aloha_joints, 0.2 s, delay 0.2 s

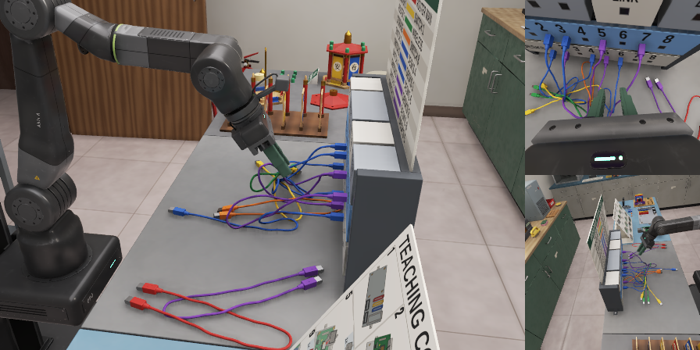R joints 0 18 76 8 54 -15, 622 -42 164, 53 11 -84, 21 -98 1, 27. Torso joints 253. Base. Camera 699 -854 591, -13 87 -48, 99 14 0
[0.004, 0.321, 1.322, 0.139, 0.938, -0.267, 0.24, 0.253, 0.000, 0.000, 0.000]

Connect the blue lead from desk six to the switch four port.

[0.136, 0.311, 1.295, 0.459, 1.201, -0.986, 0.24, 0.253, 0.000, 0.000, 0.000]
